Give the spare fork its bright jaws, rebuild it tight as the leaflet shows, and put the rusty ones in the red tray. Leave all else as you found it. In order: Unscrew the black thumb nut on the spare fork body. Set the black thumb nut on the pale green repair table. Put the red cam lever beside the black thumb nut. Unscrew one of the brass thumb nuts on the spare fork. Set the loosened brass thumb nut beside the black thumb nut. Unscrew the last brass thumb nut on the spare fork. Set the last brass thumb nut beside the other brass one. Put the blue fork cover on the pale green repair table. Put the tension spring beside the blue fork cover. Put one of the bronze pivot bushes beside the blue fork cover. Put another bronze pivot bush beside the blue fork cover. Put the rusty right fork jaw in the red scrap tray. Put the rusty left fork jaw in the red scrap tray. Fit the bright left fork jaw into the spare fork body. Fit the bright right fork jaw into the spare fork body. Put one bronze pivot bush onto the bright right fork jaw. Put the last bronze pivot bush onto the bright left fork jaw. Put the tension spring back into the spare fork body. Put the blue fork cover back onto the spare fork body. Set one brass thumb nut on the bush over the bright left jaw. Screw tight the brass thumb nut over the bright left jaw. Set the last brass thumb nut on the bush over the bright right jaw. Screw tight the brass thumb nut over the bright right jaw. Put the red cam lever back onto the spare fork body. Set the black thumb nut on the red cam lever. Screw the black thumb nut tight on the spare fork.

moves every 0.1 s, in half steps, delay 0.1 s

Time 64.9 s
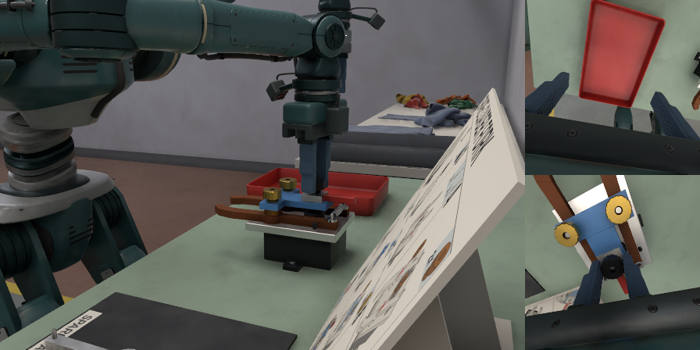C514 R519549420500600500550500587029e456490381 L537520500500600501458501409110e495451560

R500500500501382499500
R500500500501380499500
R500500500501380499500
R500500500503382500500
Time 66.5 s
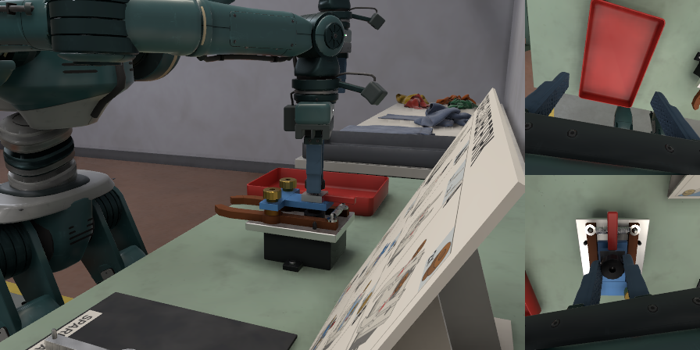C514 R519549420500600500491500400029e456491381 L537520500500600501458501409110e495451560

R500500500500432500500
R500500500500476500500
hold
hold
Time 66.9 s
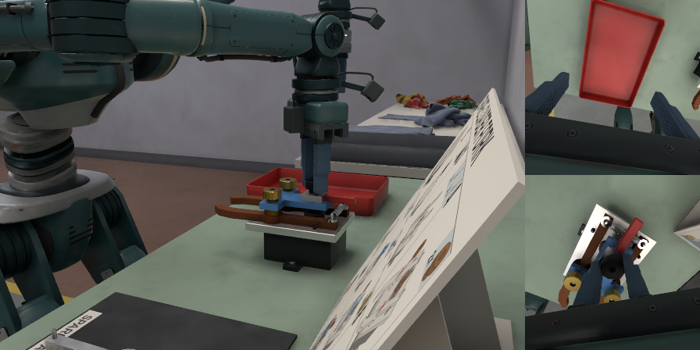C514 R519549420500600500532500405029e456491381 L537520500500600501458501409110e495451560

R500500500500550500511
R500500500500600500500
R500500500500616500500
R500500500500618500500e503492500
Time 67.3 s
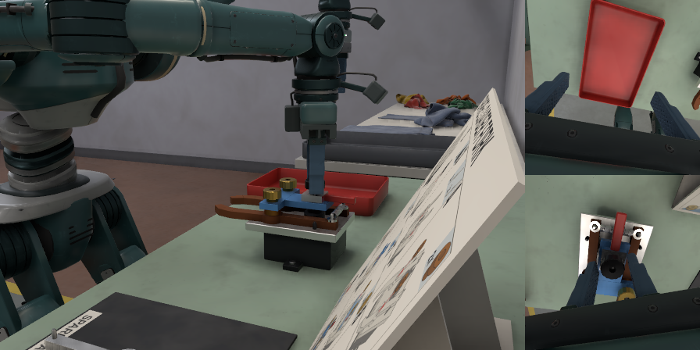C514 R519549420500600500486500401040e456491381 L537520500500600501458501409110e495451560

R500500500500618500500
R500500500500618500500
R500500500500618500500
R500500500500618500500
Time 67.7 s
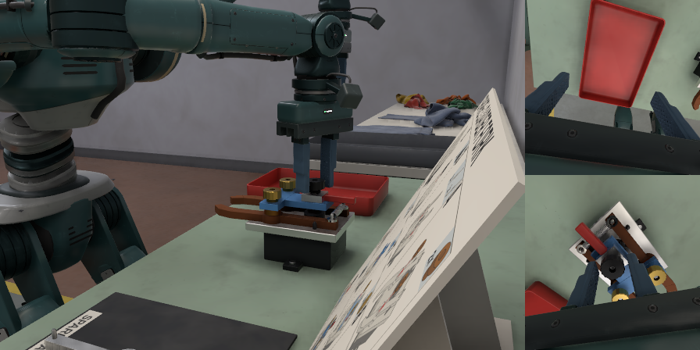C514 R519549420500600500414500449040e456490381 L537520500500600501458501409110e495451560

R500500500500618500500
R500500500500618500500
R500500500500618500500
R500500500500618500500
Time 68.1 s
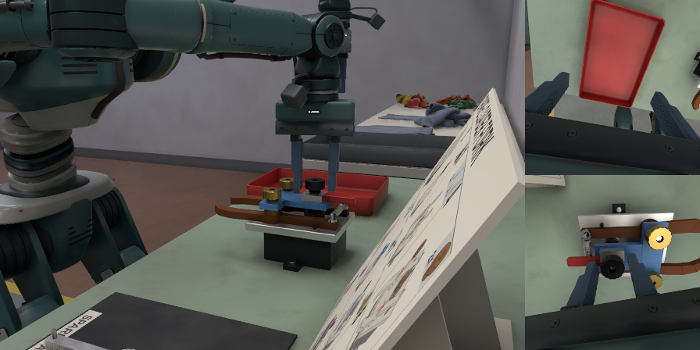C514 R519549420500600500406500535040e456490381 L537520500500600501458501409110e495451560

R500500500500618500500
R501500501500618500500
R501500501500618500500
R500500500500618500500
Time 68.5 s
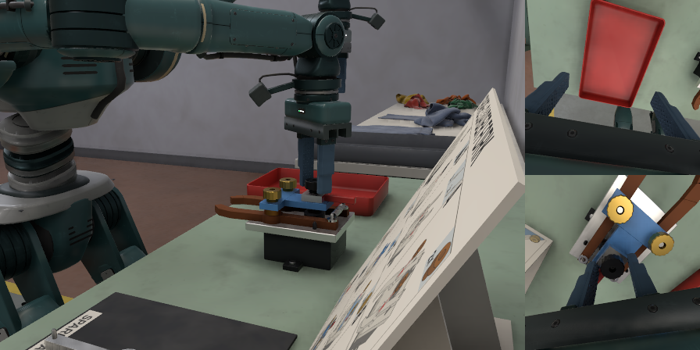C514 R519549421500600500468500595040e456490381 L537520500500600501458501409110e495451560

R500500500499618501500
R500500500499618501500
R500500500500618500500
R500500500500618500500
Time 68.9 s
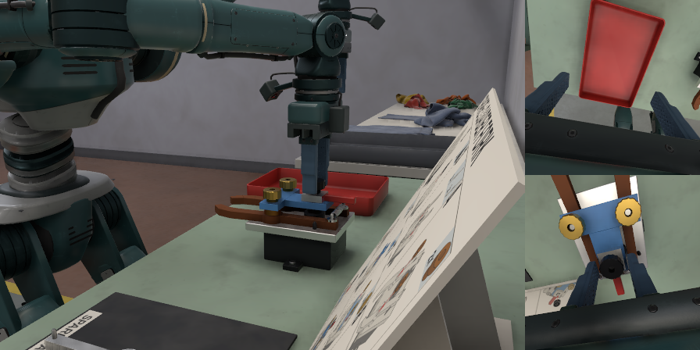C514 R519549421500600500554500584040e456490381 L537520500500600501458501409110e495451560

R500500500500618500500
R500500500500618500500
R500500500500618500500
R500500500499610501500
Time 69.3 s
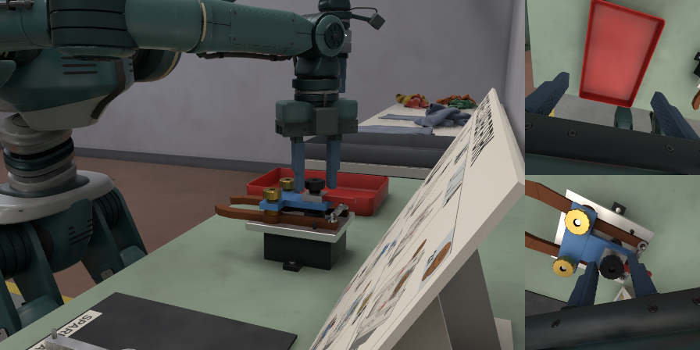C514 R519549421500600500599499511040e456490381 L537520500500600501458501409110e495451560

R500500500499570501500
hold
hold
hold
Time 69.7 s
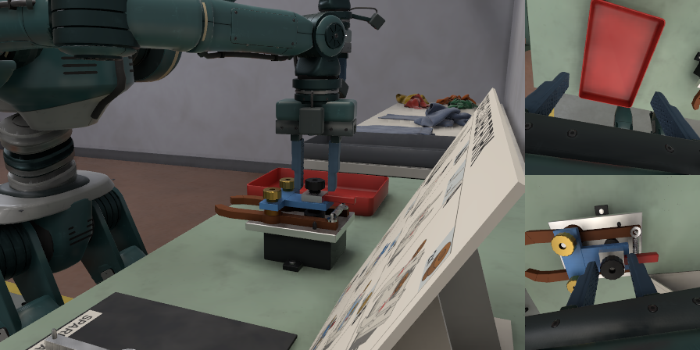C514 R519549421500600499595500470040e456489381 L537520500500600501458501409110e495451560

R500500500500500500482
hold
hold
R500500500
R500500500501474499500
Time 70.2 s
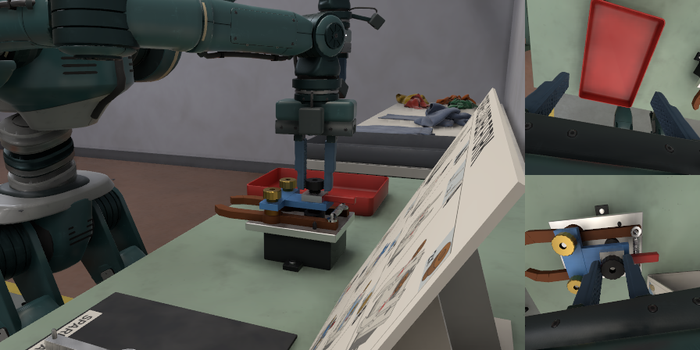C514 R519549421500600499595500470029e456489381 L537520500500600501458501409110e495451560

R500500500501426499500
R500500500500392500490
R500500500500384500500
R500500500500382500500
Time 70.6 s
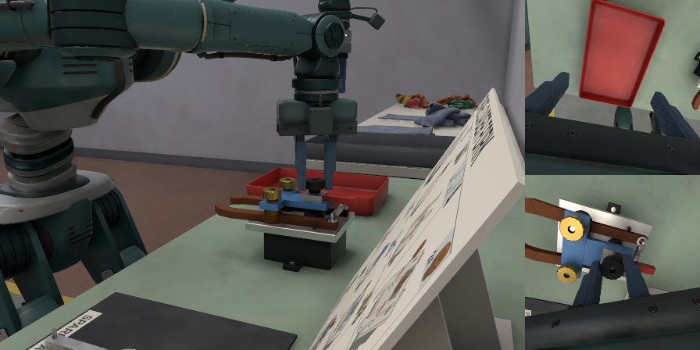C514 R519549421500600500599500517029e456490381 L537520500500600501458501409110e495451560

R501500499500382500500
R501500499501382499500
R501500499501382499500
R503500500500382500500
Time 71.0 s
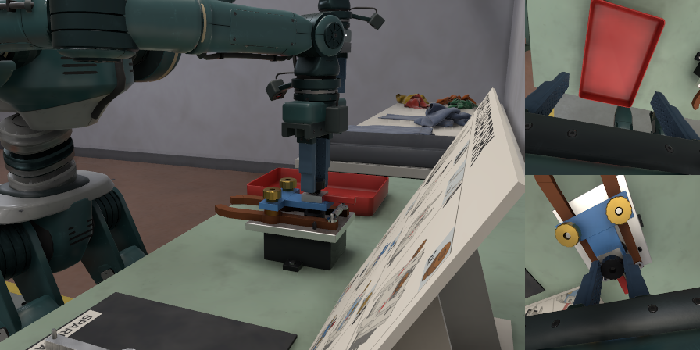C514 R519549420500600500549500587029e456490381 L537520500500600501458501409110e495451560

R501500501501382499500
R501500501501382499500
R501500501501380499500
R501500501503380500500
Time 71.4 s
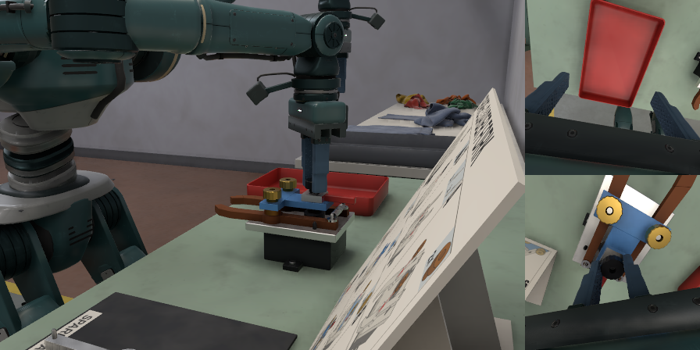C514 R519549420500600499464501593029e456490381 L537520500500600501458501409110e495451560

R501500501501382501500
R501500501503382500500
R501500501503382500500
R500500503501382501500
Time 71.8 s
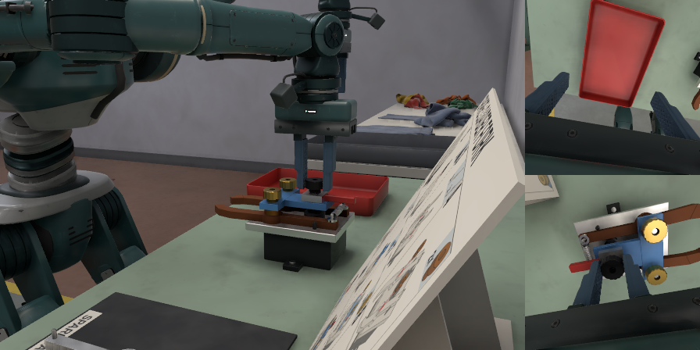C514 R519549420500600500405500530029e456491381 L537520500500600501458501409110e495451560

R500500503500382500500
R500500503501382501500
R499500501501380501500
R499500501500380500500e500494500
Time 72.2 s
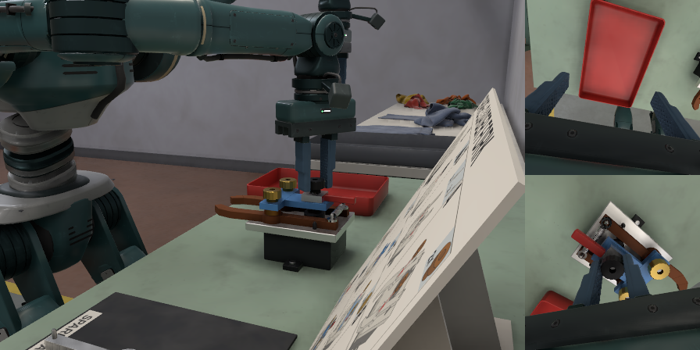C514 R519549420500600500416500445029e456491381 L537520500500600501458501409110e495451560

R499500501500382500500
R499500501500382500500
R499500501500382500500
R499500501500408500500
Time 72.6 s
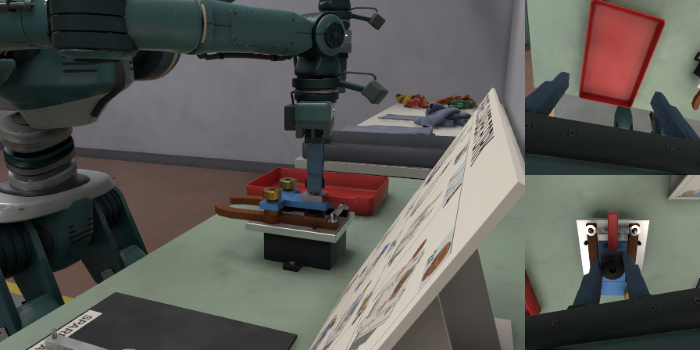C514 R519549420500600500491500400029e456490381 L537520500500600501458501409110e495451560

R499500501500456500500
R497500500501488501500
hold
hold
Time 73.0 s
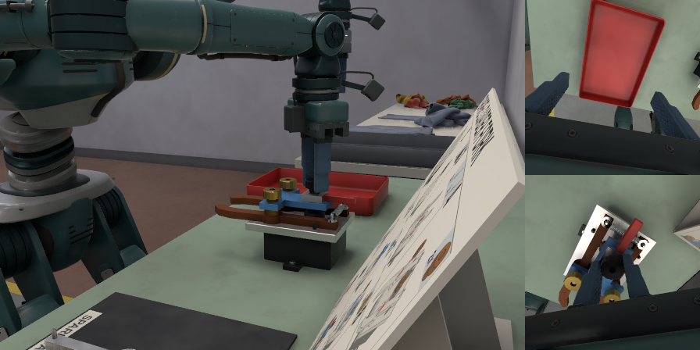C514 R519549420500600500533500405029e456490381 L537520500500600501458501409110e495451560

R497500500500550500511
R497500500500600500500
R500500500501620501500
R501500499501620501500
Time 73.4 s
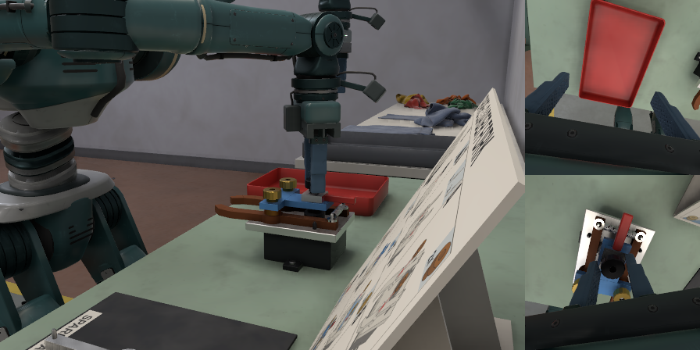C514 R519549420500600500497500400039e455490381 L537520500500600501458501409110e495451560

R500500500500618500500
R500500500500618500500
R500500500500618500500
R500500500500618500500
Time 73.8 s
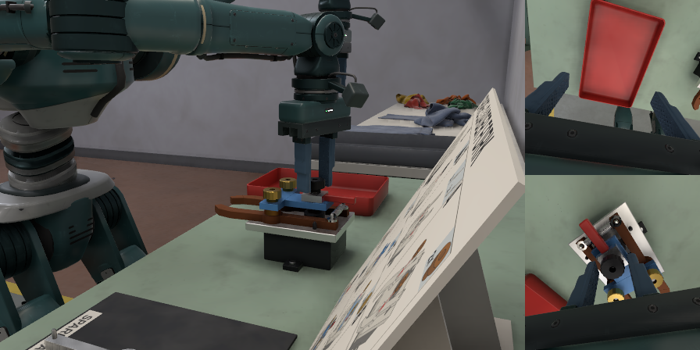C514 R519549420500600500420500440040e455491381 L537520500500600501458501409110e495451560

R500500500500618500500
R500500500500618500500
R500500500500618500500
R500500500501618501500
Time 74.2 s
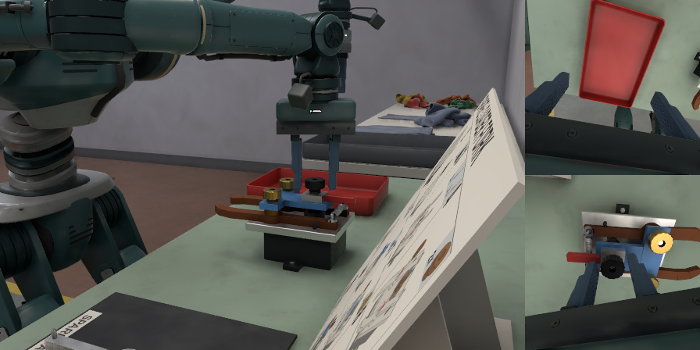C514 R519549420500600500403500524040e455491380 L537520500500600501458501409110e495451560

R500500500501618501500
R500500500499618501500e501492501
R500500500499618501500
R500500500500618500500
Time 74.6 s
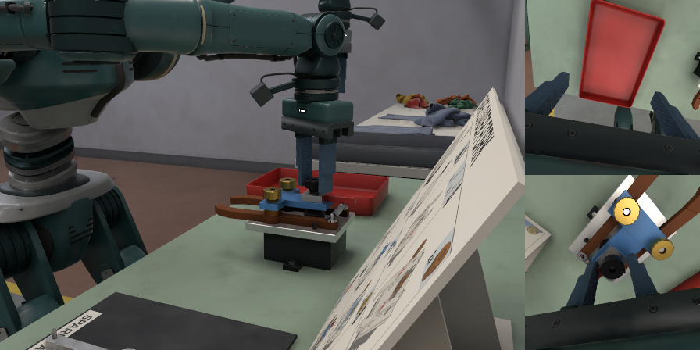C514 R519549420500600500458500591040e456490381 L537520500500600501458501409110e495451560

R500500500500618500500
R500500500499618501500
R500500500499618501500
R500500500500618500500
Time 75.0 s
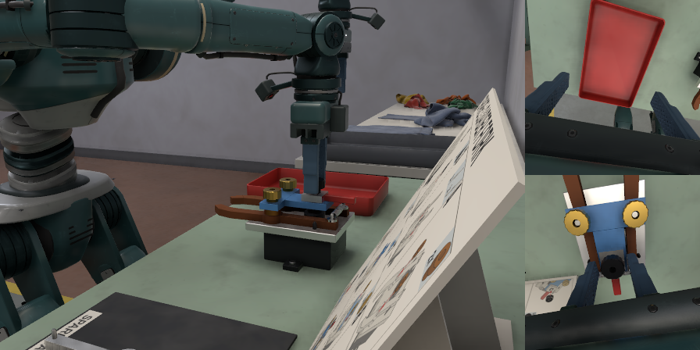C514 R519549420500600500544500590040e456490381 L537520500500600501458501409110e495451560

R500500500500618500500
R500500500500618500500
R500500500500618500500
R500500500500610500500
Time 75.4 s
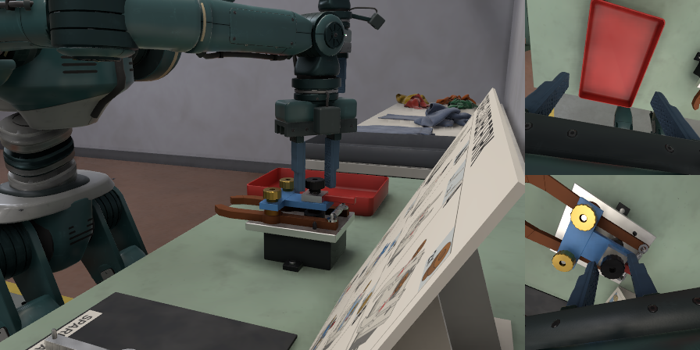C514 R519549420500600500598500522040e456490381 L537520500500600501458501409110e495451560

R500500500499570501500
hold
hold
hold
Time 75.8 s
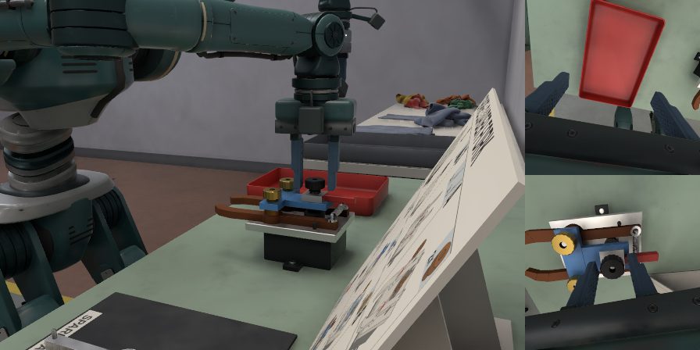C514 R519549420500600500595500469040e456490381 L537520500500600501458501409110e495451560

R500500500501500499482
hold
hold
hold
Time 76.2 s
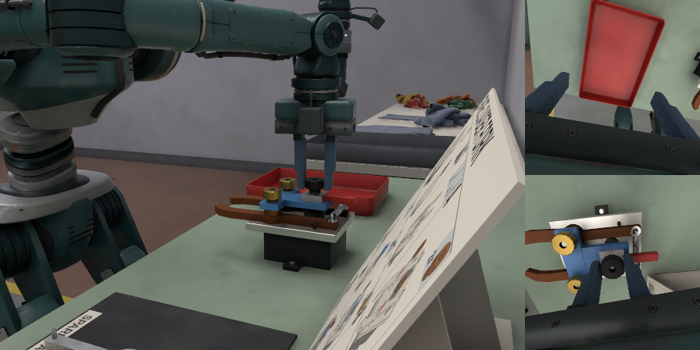C514 R519549420501600500595499469029e455490380 L537520500500600501458501409110e495451560

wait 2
R500500500500474500490
R500500500500426500500
R500500500500392500500
R500500500500384500500
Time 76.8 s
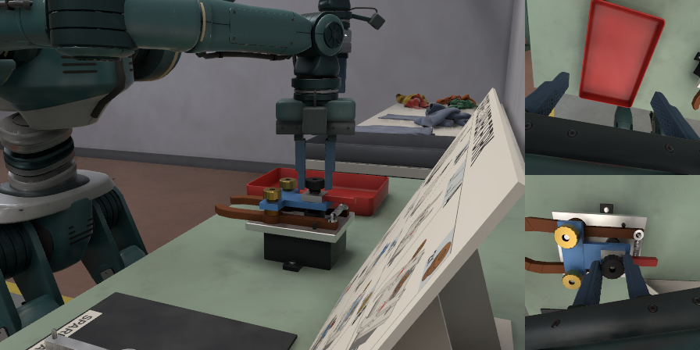C514 R519549420500600500600500495029e455490380 L537520500500600501458501409110e495451560

R500500500500382500500
R500500500500382500500
R500500500500382500500
R500500500500382500500
